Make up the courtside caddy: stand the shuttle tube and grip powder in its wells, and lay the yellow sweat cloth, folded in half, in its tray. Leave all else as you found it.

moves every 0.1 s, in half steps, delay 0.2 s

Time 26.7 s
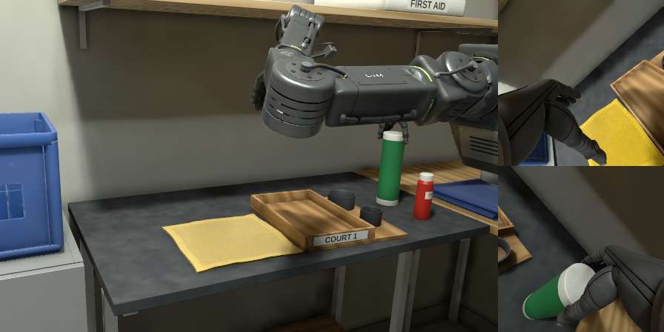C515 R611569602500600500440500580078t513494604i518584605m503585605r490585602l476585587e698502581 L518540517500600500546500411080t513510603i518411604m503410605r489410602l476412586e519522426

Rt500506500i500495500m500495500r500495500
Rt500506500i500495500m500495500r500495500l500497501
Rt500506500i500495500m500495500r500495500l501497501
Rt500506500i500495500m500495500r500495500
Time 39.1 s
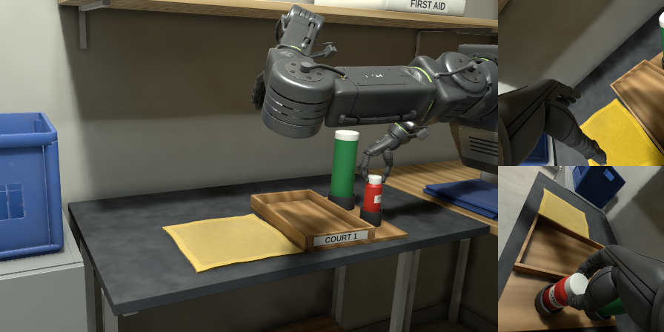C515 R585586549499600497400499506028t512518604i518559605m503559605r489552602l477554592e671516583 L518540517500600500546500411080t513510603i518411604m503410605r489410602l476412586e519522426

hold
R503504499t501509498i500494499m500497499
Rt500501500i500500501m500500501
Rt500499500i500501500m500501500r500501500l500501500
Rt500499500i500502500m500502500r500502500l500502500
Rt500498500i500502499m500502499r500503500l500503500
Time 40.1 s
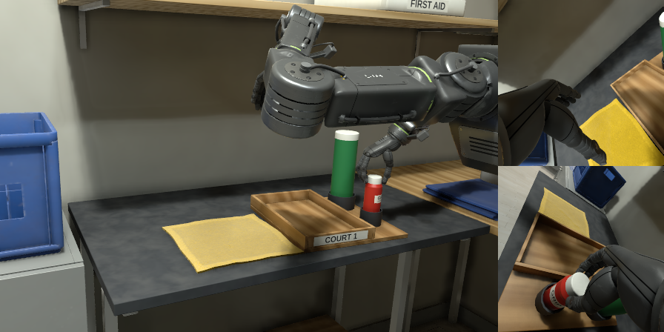C515 R585586549499600497400499506036t512514605i518563606m503562605r489556602l477558592e671516583 L518540517501600500546500411080t513510603i518411604m503410605r489410602l476412586e519522426

R503438499t500496500r500511500l501506500
R503452499
hold
Rl500502500
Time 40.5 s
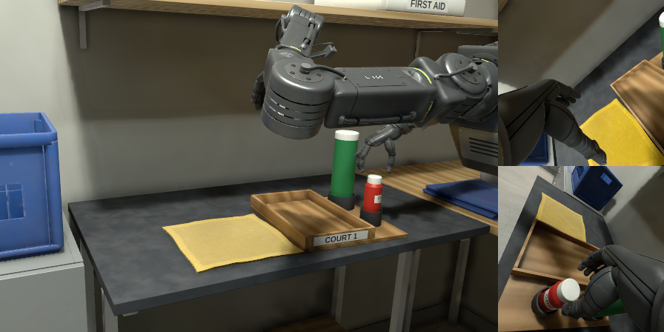C515 R585578549499600497400499506056t512505605i518574606m503573605r489571603l477573592e672510583 L518540517501600500546500411080t513510603i518411604m503410605r489410602l476412586e519523426

hold
hold
hold
B500503501
B501511503
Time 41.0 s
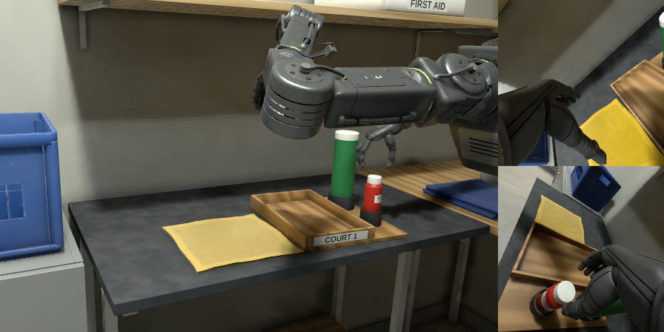C515 R585576549499600497400499506056t512505605i518574606m503574605r489574603l477574592e672507583 L518540517501600500546500411080t513510603i518411604m503410605r489410602l476412586e519523426

B502523506
B504536510
B505546513
B505553515
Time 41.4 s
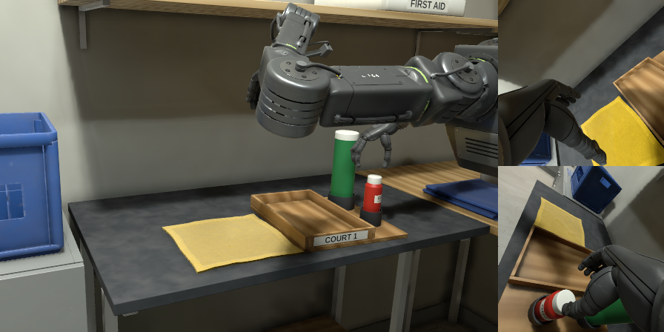C515 R577576546498600496400499504056t512505605i518574606m503574605r489574603l477574592e662507580 L511539512500600499547500412080t513510603i518411604m503410605r489410602l476412586e511523421

R497498496 B505557516
B505558516
B505556515
B505551514
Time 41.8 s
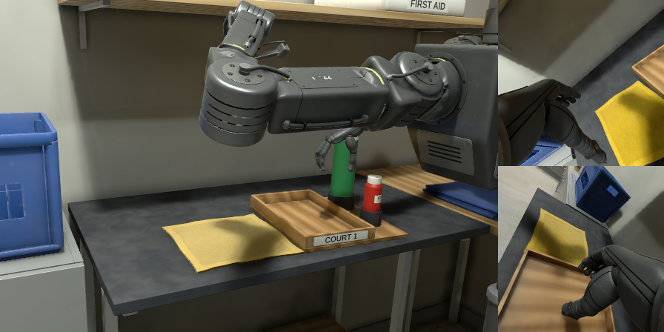C515 R554576535499600497400499500056t512505605i518574606m503574605r489574603l477574592e643507574 L489540499501600500550499414080t513510603i518411604m503410605r489410602l476412586e497523411

B504544512
B503534510
B502522506
hold
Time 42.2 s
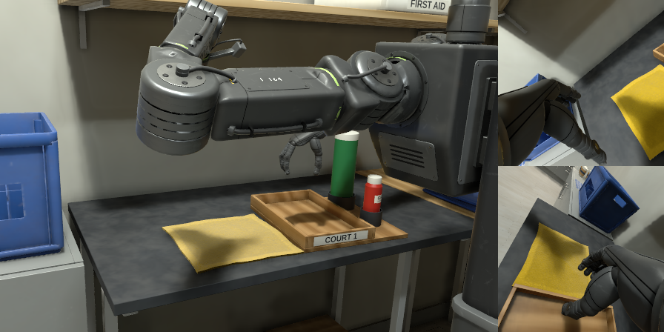C515 R531576523500600497400500496056t512505605i518574606m503574605r489574603l477574592e615507565 L467540484501600500554499416080t513510603i518411604m503410605r489410602l476412586e477523394

hold
hold
hold
hold
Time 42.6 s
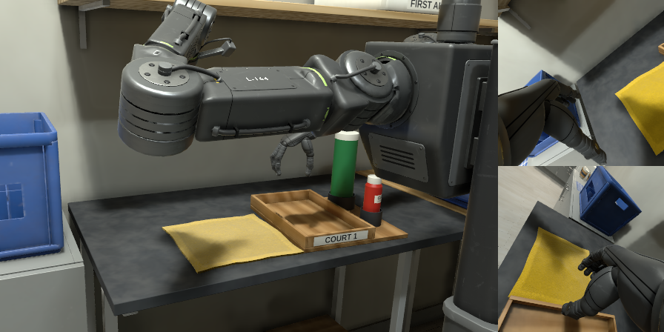C515 R530576522499600496400499496056t512505605i518574606m503574605r489574603l477574592e613507564 L466539484500600500554500416080t513510603i518411604m503410605r489410602l476412586e475522393

hold
hold
hold
hold
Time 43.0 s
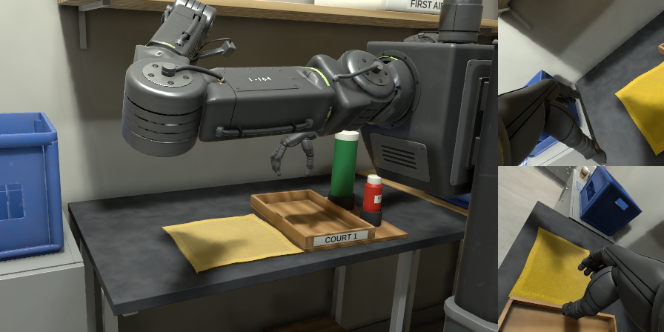C515 R529576522500600497400499496056t512505605i518574606m503574605r489574603l477574592e612507564 L465540483501600500554500416080t513510603i518411604m503410605r489410602l476412586e476523393

R490514485500494500500r500497500l500499500 L493498512500508500500t500495501i500505501m500506500r500506500l500504502
R473534470502488501500t501506500i500498500m500498500 L481498526500518500500t500489501i500511501m500511500r500511500l500508504
R450558450503480499500t500502500r500499500 L466500545500530500500t500489501i500513501m500512500r500512500l500508504
R435578435503474499500t500503500r500499500 L456500560500540500500t500488500i500512500m500512500r500512500l500506503
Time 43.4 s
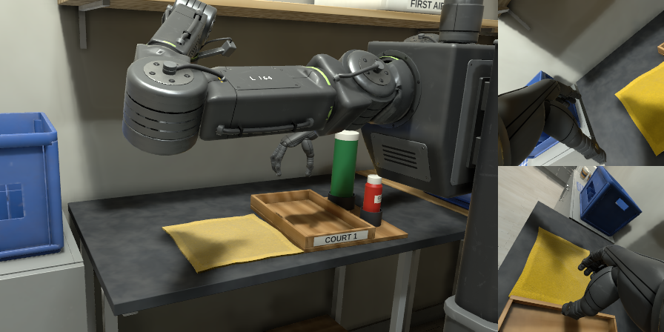C515 R528577521499600497400499494055t512506605i518574605m503573605r489572603l478571593e610508564 L465540485501600500552500414076t513505604i518417605m503416605r490416602l476416588e475522394

R423590424502470501500t500510500i500494500m500496500e389558458 L449498573502546501500t500496500i500501500m500501500r500506500l501505502
R419596418504466502500t500502500i500499500m500499500e385564447 L444498579502550501500t501482500i500508500m500505500r500506500l501507502e473446563
R419596415504466502500t500498500e388564437 L443498581502552501500t500497500i500503500m500504500r500503500l500502501e474440573
R421592419504466502500e399570434 L445498581502552501500t500489500i500505500m500504500l500503500
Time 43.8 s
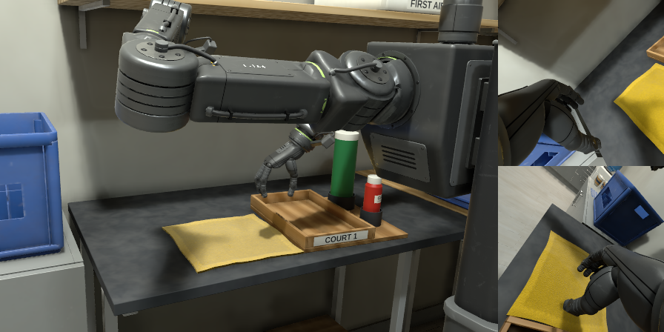C515 R518588512501600498402500481045t513512605i518570606m503570605r489571603l478570593e599515561 L458540493501600499534499406058t513496605i518425606m503424605r490426602l477423591e472517398

R433580430503472504500e421580439 L450504580504552502500t499504500i500500499m500503500
R448562445503478504500e447576451 L462514579504552502500m500501500l500502500
R468538462501486503500e471556469 L480530575504552502500i500499500
R485520481 L499548572504552502500
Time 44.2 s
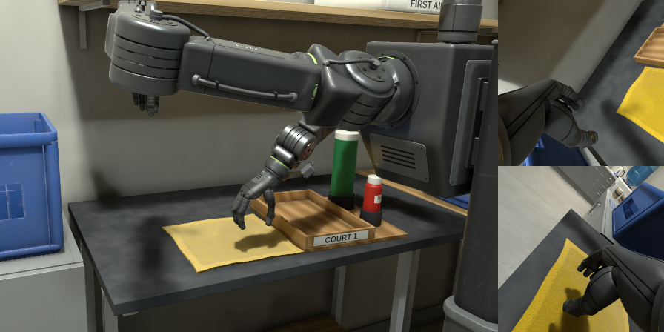C515 R506602501501600500406501465050t512509605i518571605m503571605r489571603l478570593e583524551 L449540505501600499507499400046t513488605i518430605m503429605r490429602l477427591e469508410

R496508491 L526572566502552501500
L548592562502552501500
L564608558502552501500
L574616556502552501500
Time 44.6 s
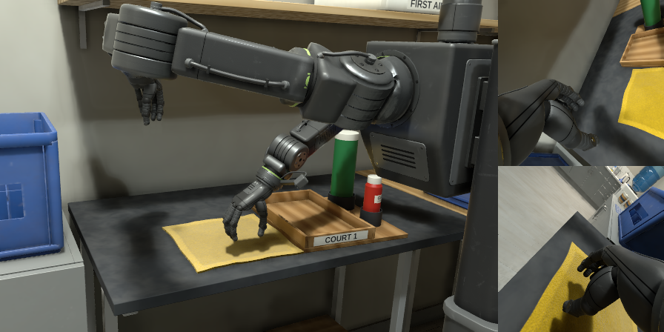C515 R503606497500600500408500461050t512508605i518571605m503571605r489571603l478570593e580531548 L449548516501600499480499402050t512492605i518429605m503429605r490429602l477427592e466505423

L578620553502552501500
L580620554502552501500e497542585
L581620553502552501500e502546590
L578620553502552501500e507554597
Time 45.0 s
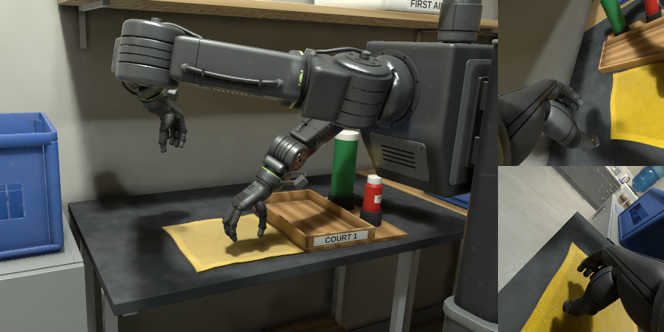C515 R503606497500600500408500461050t512508605i518571605m503571605r489571603l478570593e580532547 L459566525500600499454500411050t512492605i518429605m503429605r490429602l477427592e465510433

L579620552500552500500e513560602
L578620553500552500500
L579618552500552500500
L575612550503550499500
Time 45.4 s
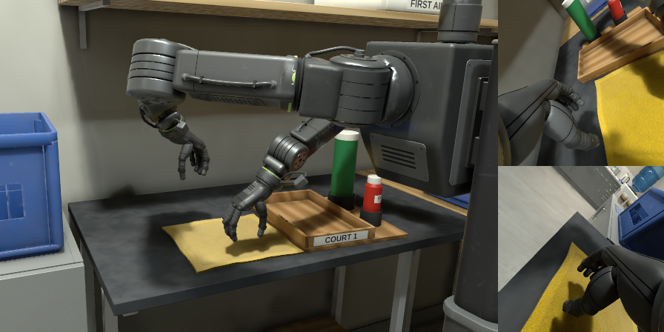C515 R503606497500600500408500461050t512508605i518571605m503571605r489571603l478570593e580532547 L471585533500600499431500428050t512492605i518429605m503429605r490429602l477427592e465517447

L564594541503542499500
L551574532503532499500
L534546521502520501500
hold
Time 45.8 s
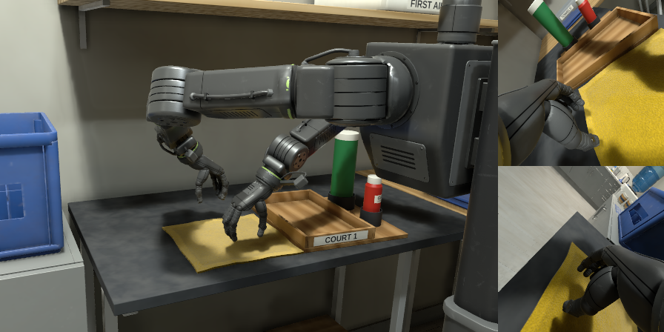C515 R503606497500600500408500461050t512508605i518571605m503571605r489571603l478570593e580532548 L482603541501600500414501449050t512492605i518429605m503429605r490429602l477427592e471530464

hold
hold
hold
R503518499e504524497 L501518498
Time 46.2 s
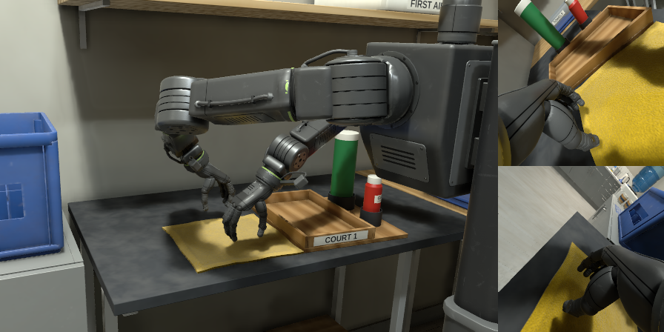C515 R503606497500600500408500461050t512508605i518571605m503571605r489571603l478570593e580532547 L484606543500600500412500453050t512492605i518429605m503429605r490429602l477427592e473533467

R501536498e508550493 L499536497
R501550498e512566491 L499550497
R502552501e516574488 L499550497
R503546499e516564488 L501544498
R504538500e513552489 L503536499
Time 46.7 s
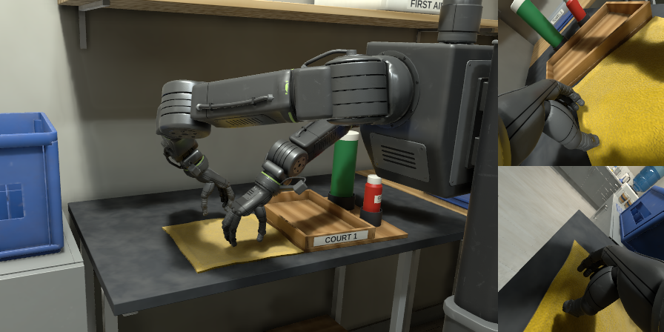C515 R503610497500600500408500461050t512508605i518571605m503571605r489571603l478570593e580537547 L484610543500600500412500453050t512492605i518429605m503429605r490429602l477427592e474535468

R504524497 L503524499
R503514499
Ri500499500
Rm501500500
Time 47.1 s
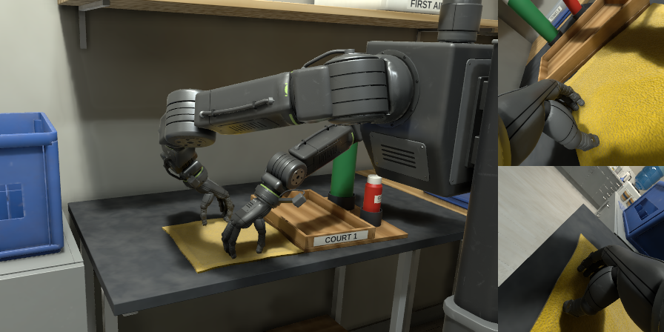C515 R503616497500600500408500461050t512508605i518571605m503571605r489571603l478570593e582546545 L484616543500600500412500453050t512492605i518429605m503429605r490429602l477427592e476539470

Lt501500499
hold
Rt500502500i500497500m500497500r500497500 Lt501499500i500503500m500503500r500503500l500503500
Rt500505500i500495500m500495500r500495500l499500499 Lt500494500i500505500m500505500r500505500l500506500
Rl499500499e505514498 Lr500505500
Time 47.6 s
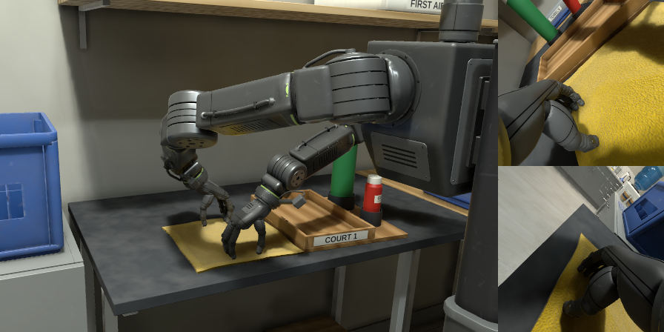C515 R503617497500600500408499461050t512508605i518571605m503570605r489571603l478570593e583546545 L484617543500600501412500453050t512492604i518430605m503429605r490429602l477427592e476539470

Rm500495500r500495500l499501499 Li500505500m500505500r500505500l500505500
Ri500495500m500495500r500495500l499502498 Li500505500m500505500r500505500l500505500
Rr500494500 Lt501495500m500505500r500505500l500505500
Rt501500500i500495500m500495500r500494499l500507498 Li500505500m500505500r500505500l500505500
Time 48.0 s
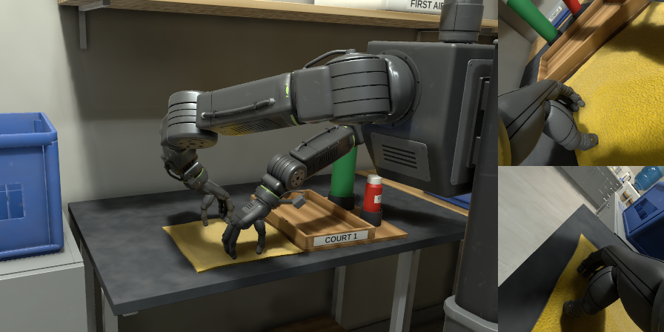C515 R503617497500600500408500461048t512508605i518569605m503569605r489565603l478568593e583547545 L484617543500600501412501453045t512490604i518432606m503431605r490435602l477434592e476539470

Ri500495500m500495500r500494499 Lt501495500i500505500m500505500r500505500l500505500
Ri500495500m500495500r500494500 Lt500495500i500505500m500506500r500505500l500505500
Ri500495500m500494500 Lt500495500i500506500m500501500r500505500l500505500
Rt500501500i500495500r500495500 Lt500495500i500506499r500505500l500505500
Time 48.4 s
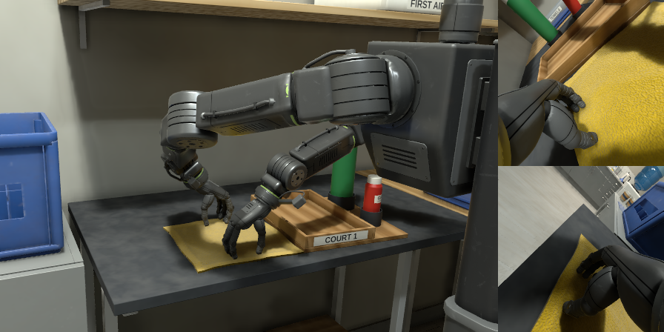C515 R503616497499600500408499461047t512507605i518567606m503567606r489557602l477576591e583548545 L484617543500600501412501453041t512487604i518435606m503433606r490442602l477441592e476539470

Ri500494500m500499500r500494500 Lt500495500i500507499r500505500l500505500
Ri500494499m500499499 Lt500494500i500507500r500505500l500505500
Ri500493499r500495500 Lt500494500i500505500r500505500l500505500
Rr500494500 Lt500493500i500506500m500501500r500505500l500505500
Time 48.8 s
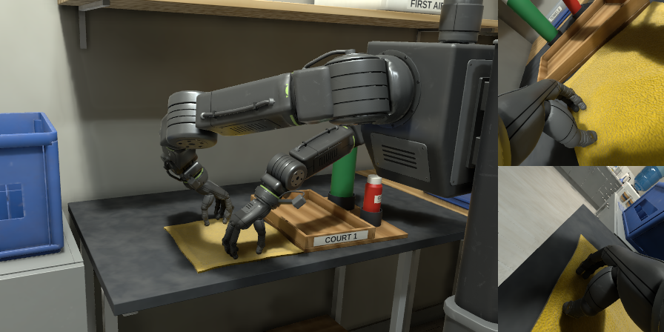C515 R503616497499600500408499461046t512507605i518565606m503567606r489550602l477576591e583548545 L484617543500600501412501453037t512486605i518440605m503432606r490448602l476447592e476539470

Rm500499500 L501504498t500493499i500508499r500505500l501505500
Ri500494500r500494500 Lt500492499r500505500l501505500
Rt501506500i500497500r500511500l500499500 Lt500492499i500503499r500506500l500505500
Rt501515499i499492499m500496500r500514500 Lr500506500l500505500
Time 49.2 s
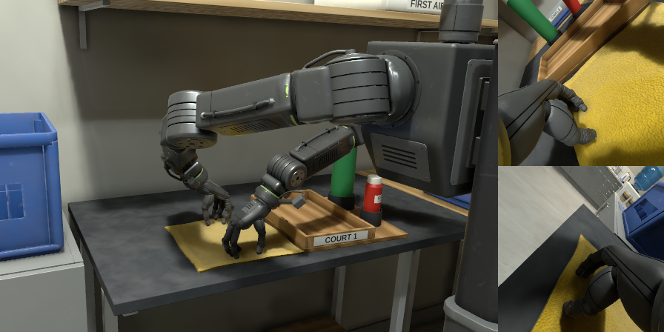C515 R503616497499600500408499461045t512507604i518563606m503567605r490544603l477576591e583548545 L484617543500600501412501453032t512482605i518443606m503432606r490454602l477453592e476539470

Rt502524497i499487497m500493499l500498501 Lt500493500r500506500l500505500
Rt502525495i499485496m500492498r500505500 Li500502500
Rt502521494i500485496m501490498r500498500 Lt501494499i500503500m500502500r499495500l499498500
Rt501514496i500489498m501491499r500494500 Lt501485496i500509498m500505499r500484499l500484500
